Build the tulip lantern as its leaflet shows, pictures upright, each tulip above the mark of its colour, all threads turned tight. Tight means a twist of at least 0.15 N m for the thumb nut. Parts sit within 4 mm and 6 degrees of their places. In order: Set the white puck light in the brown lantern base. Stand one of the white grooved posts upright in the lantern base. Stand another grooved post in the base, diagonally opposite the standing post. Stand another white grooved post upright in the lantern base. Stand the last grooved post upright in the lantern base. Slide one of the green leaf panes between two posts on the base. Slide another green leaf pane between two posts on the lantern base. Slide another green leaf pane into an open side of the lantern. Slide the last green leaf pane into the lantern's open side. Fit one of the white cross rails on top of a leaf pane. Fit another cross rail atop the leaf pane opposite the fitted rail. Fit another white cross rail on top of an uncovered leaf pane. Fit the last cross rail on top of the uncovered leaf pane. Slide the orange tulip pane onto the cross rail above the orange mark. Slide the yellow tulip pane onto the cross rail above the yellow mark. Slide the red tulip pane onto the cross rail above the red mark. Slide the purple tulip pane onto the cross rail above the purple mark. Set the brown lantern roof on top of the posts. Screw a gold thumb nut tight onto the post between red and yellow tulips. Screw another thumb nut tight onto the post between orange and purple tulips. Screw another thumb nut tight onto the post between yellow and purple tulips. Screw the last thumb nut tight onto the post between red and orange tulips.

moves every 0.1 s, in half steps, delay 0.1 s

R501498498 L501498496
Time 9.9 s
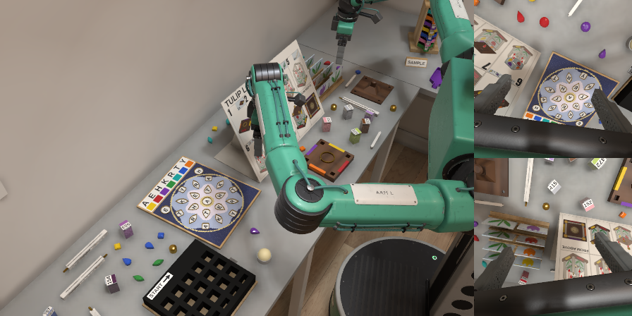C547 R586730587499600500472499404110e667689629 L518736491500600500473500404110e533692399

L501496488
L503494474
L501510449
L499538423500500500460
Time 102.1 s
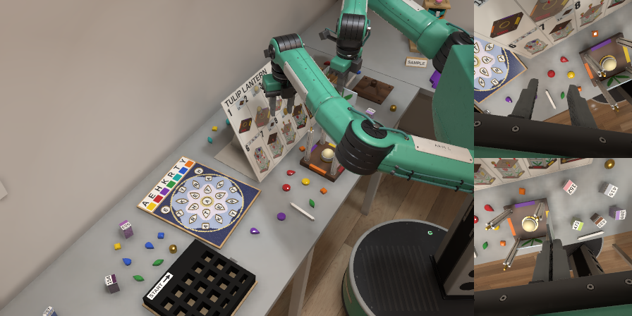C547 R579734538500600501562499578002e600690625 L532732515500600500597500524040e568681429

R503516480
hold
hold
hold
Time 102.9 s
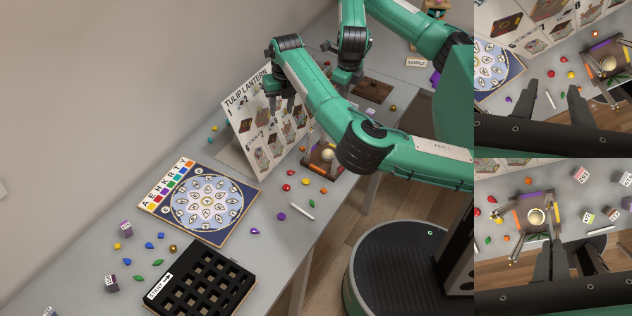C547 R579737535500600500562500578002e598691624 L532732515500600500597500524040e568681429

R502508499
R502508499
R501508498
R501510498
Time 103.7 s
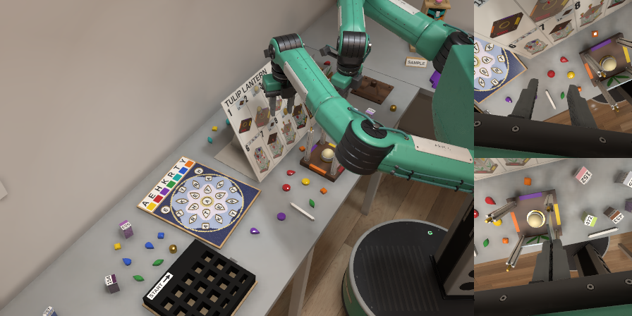C547 R579742535500600499562501578002e599694624 L532732515500600500597500524040e568681429

R503510497
R502508499
R502506499
hold
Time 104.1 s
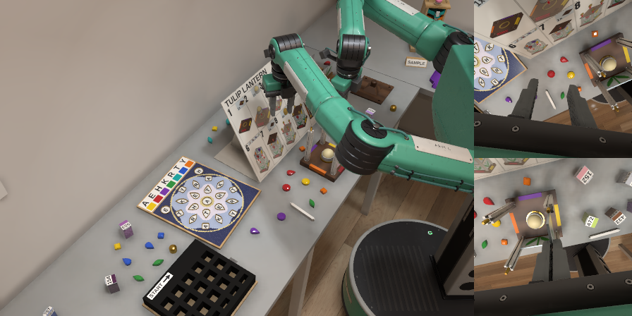C547 R579744535500600500562501578002e598695624 L532732515500600500597500524040e568681429

hold
hold
R501512498
R501528498
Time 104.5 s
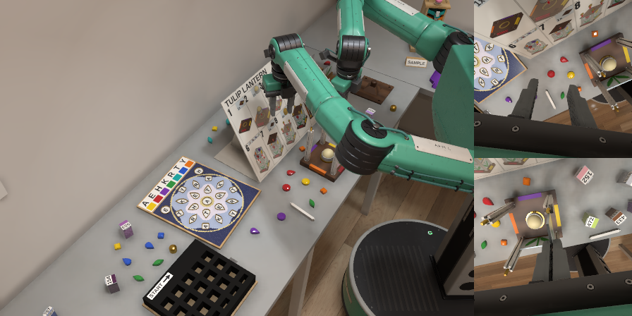C547 R579746535500600500562501578002e598695624 L532732515500600500597500524040e568681429

R502548499e499520504
R502564499e498526501
R503574497
R503574497
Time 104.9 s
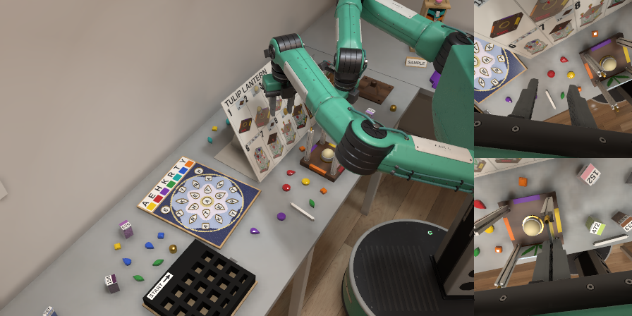C547 R579759535500600500562500578002e598701624 L532732515500600500597500524040e568681429

R503572497
R502566499
R502550499
R501532498
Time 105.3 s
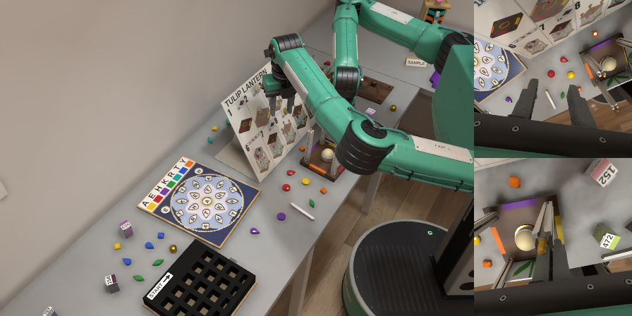C547 R579774535500600500562500578002e597709624 L532732515500600500597500524040e568681429

R501516498
R503506497500500500517
R503500497
hold
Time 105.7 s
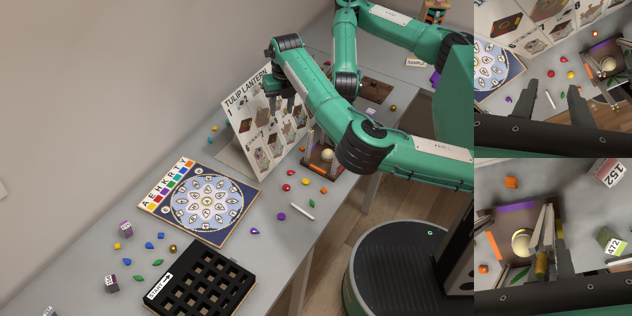C547 R579776535500600500562500578019e597711624 L532732515500600500597500524040e568681429

hold
hold
hold
R501482498 L503492482
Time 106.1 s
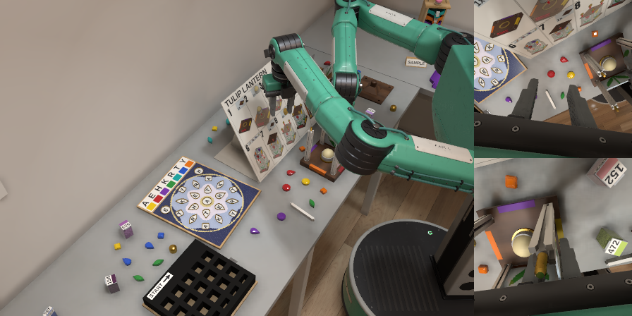C547 R579776535500600500562500578019e597711624 L532732515500600500597500524040e568681429

R502460501500498500500e501476504 L501486463
R512434511500490500500e517460515 L502488428
R522420526502482501500 L502498399
R534430550502474501500 L501506386
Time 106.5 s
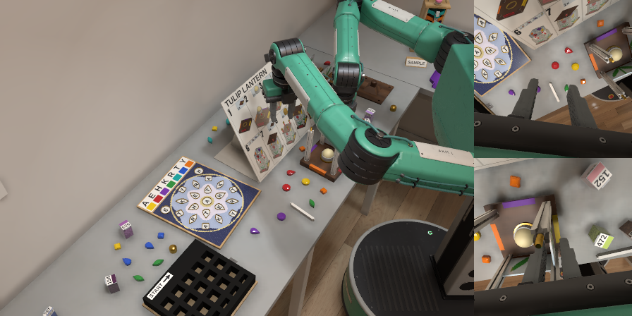C547 R581764538499600500557501582019e600703627 L531731501499600500597501524040e569680415

R546448578500464500500 L502506391
R550468602498454499500 L502506420
R546478615500448500500 L502502451
R537488626501442498500 L502500478
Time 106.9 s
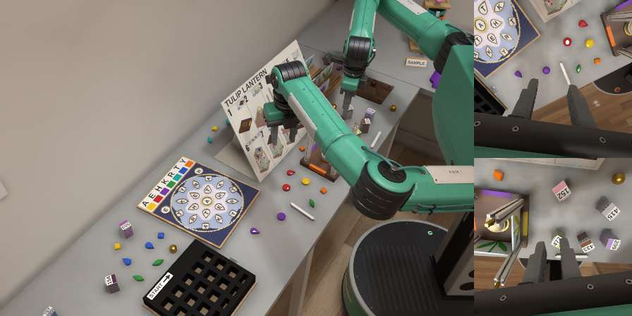C547 R591755559499600499527501596019e627703644 L531732483499600500597501524040e572682399

R527496627501438498521
R514502628502436501500
R504508627502436501500
R494512627502436501500
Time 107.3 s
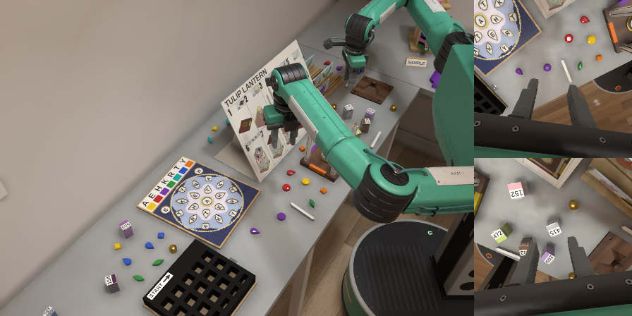C547 R595756587500600500480500598040e660708651 L531732483500600500597500524040e572682398

R483516628500438500500
R470522624500440500500e550508499
R462528620502444501500e523508498 Le501494502
R455534608502452501500e500504500
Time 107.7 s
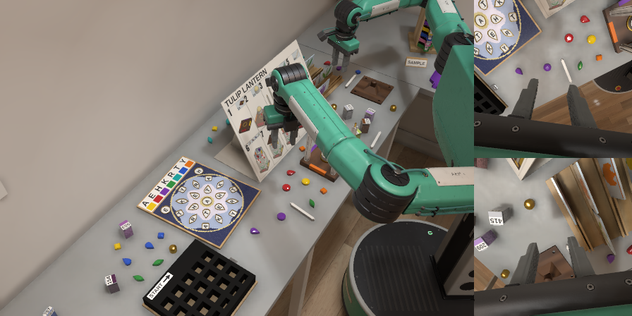C547 R590761614500600499439501579040e674710651 L531732483500600500597500524040e572682398

R453538591501460502500
R463538563502472501500 L503500497
R477530533502482501500
R489516512
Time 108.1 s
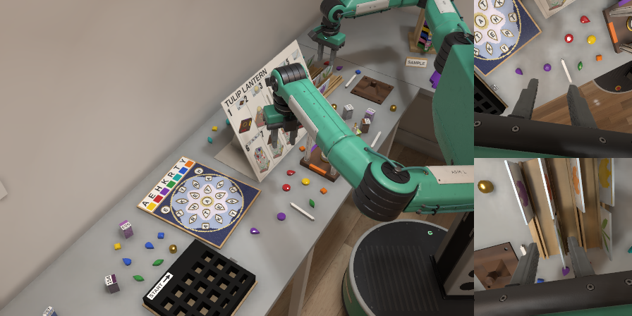C547 R583768629501600499424501565040e672709651 L531732483500600500597500524040e572681398

hold
R501498498
hold
hold
hold
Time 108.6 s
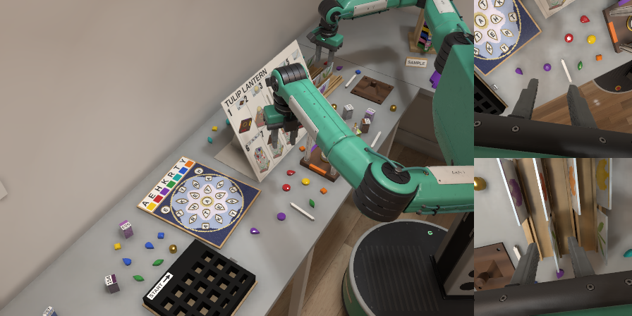C547 R582770630500600500423500563040e671709651 L531732483500600500597500524040e572681398

R510506509500500500479
R520516518
R520532518
R514542510502498501500
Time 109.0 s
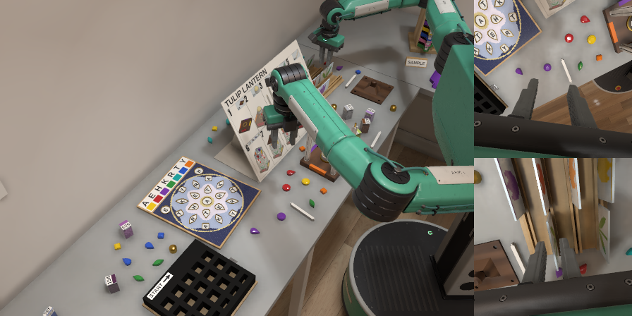C547 R584774633500600500423500563019e674709651 L531732483500600500597500524040e572681398

R505536503
R502524499
R501512498
R502504499
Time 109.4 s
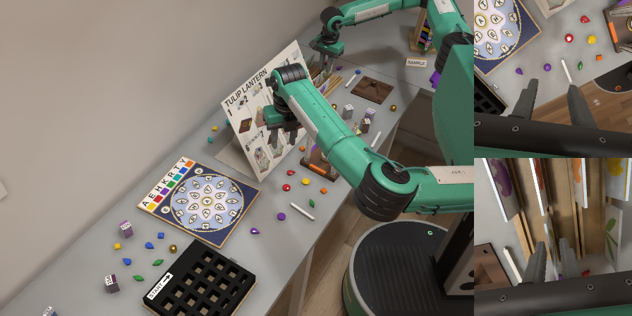C547 R585780634500600501422500563019e674709651 L531732483500600500597500524040e572681398

R502500499
R502498499499500502481
hold
hold
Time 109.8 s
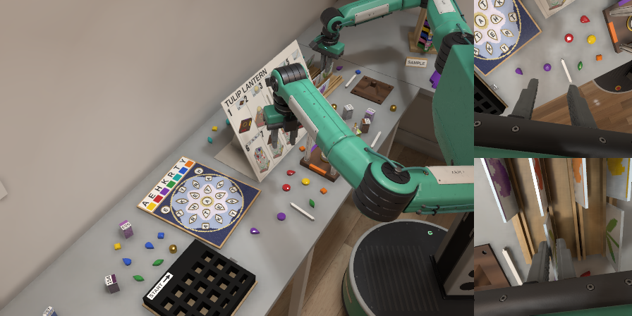C547 R585780634500600500422500563002e674709651 L531732483500600500597500524040e572681398

hold
R501498498
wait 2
R502498499500500500500
R502496499
R502480499
R501460496
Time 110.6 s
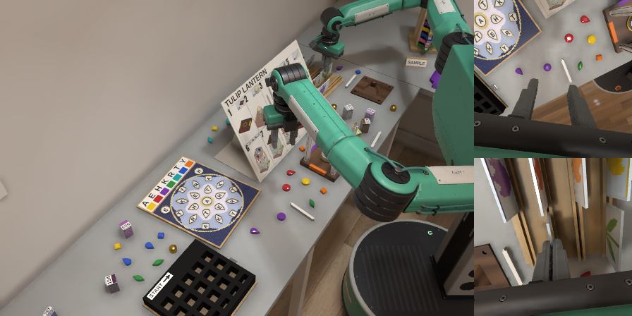C547 R585780634500600500422500563002e675709651 L531732483500600500597500524040e572681398

R502438494
R504420491
R509414480e501504498
R513416466e496506499
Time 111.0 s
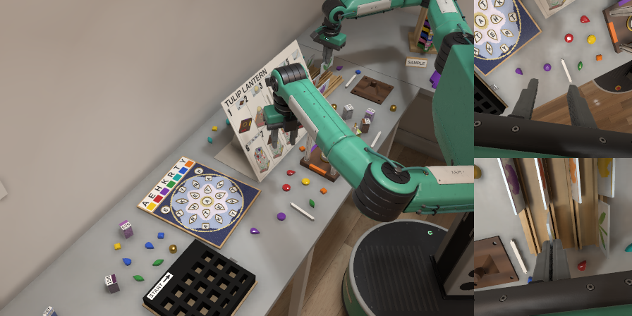C547 R585766632500600500422500563002e676709651 L531732483500600500597500524040e572681398

R517412444e488504499
R521408421
R520416402
R517426389
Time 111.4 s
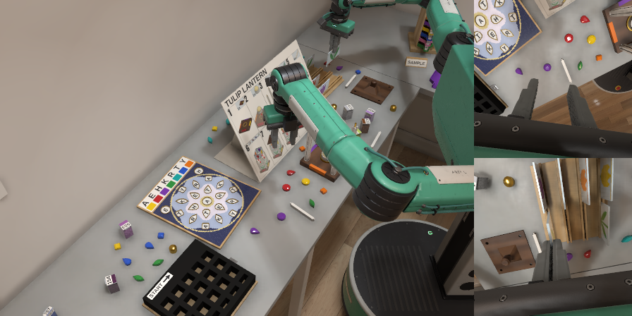C547 R588749621499600500422499563002e675710651 L531732483500600500597500524040e572681398

R511440381
R504450375
R497460371
R489468369e375462480
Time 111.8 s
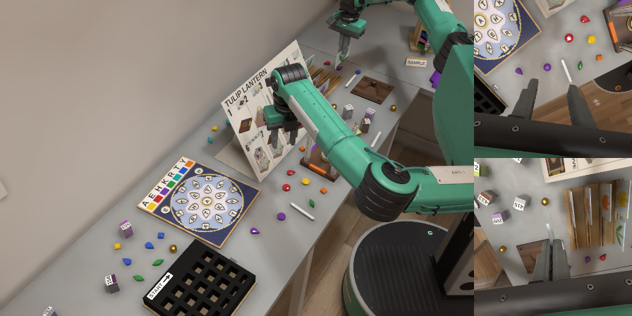C547 R590735593499600501422499563002e653705650 L531732483500600500597500524040e572681398

R479474368e365458469
R470480368e359458455
R462490370e357458438
R452494374500500500500e362464429
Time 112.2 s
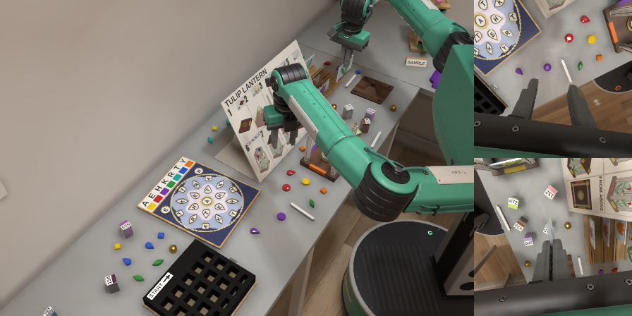C547 R584730565500600500422499563002e624695641 L531732483500600500597500524040e572681398

R445502378e368474418
R440510383e382480413
R437520395e400490416
R438526412e419502423
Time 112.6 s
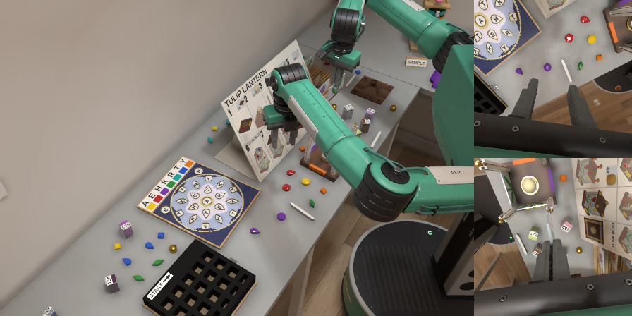C547 R571731540500600501422499562002e598690623 L531732483500600500597500524040e572681399

R454530440e448506447
R470526463e469510469
R488516484
hold
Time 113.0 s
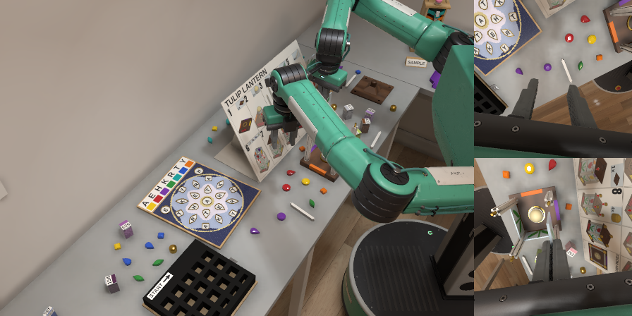C547 R562736529500600501422500562002e590692615 L531732483500600500597500524040e572681398

hold
hold
hold
hold
hold
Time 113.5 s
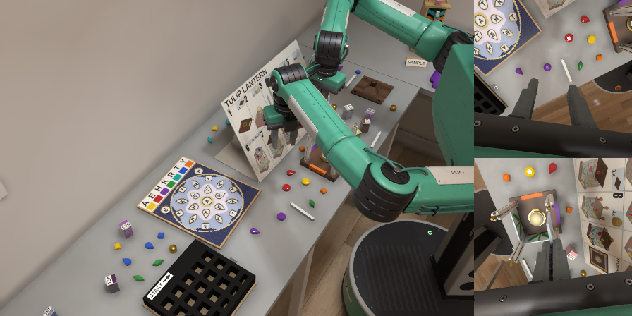C547 R562737529500600500422500562002e590692615 L531732483500600500597500524040e572681398

R502498501
hold
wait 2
R502502499
R504506501
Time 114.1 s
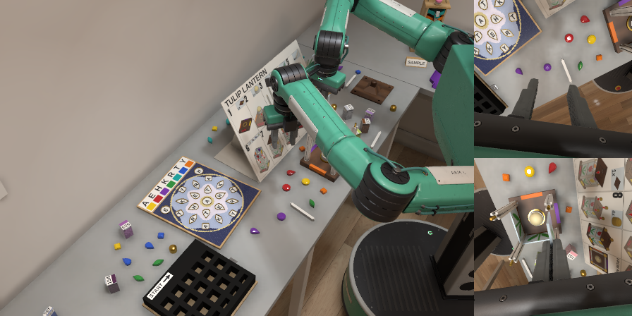C547 R562737529500600500422500563002e590692616 L531732483500600500597500524040e572681398

R504508501
R502508501
R502510499
R502510499
